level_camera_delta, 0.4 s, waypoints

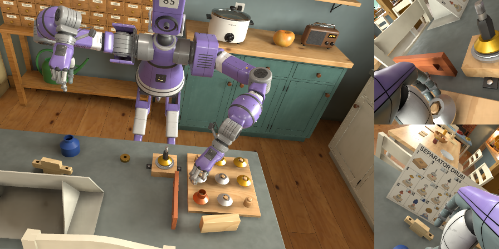R -342 582 877, 0 100 0, -5 0 -100, 23, tips 15 21 124, 16 73 125, 6 44 74, -10 40 66. L 172 850 749, 0 100 -1, 68 1 73, 55, tips 15 -12 125, 23 -83 126, 6 -82 125, -10 -40 66. Base. Camera 888, 9 62 78, 99 -14 0

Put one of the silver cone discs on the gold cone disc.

R500500500500500500501t500500500i500500500m499500499r500500500 L500491500500500500497t500498500i500502500m500502500r500500498 B500500500
